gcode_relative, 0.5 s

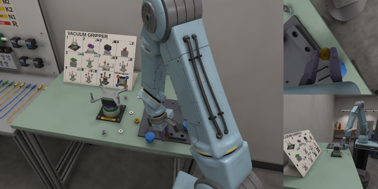R 280 -198 64, -34 3 -94, 10 100 0, 24. Base. Camera 149 261 651, 35 -70 -62, -89 -46 2

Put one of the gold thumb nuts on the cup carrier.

G91 G1 X12.1 Y-2.9 Z8.9 A0.0 B0.0 C0.8 S14.4
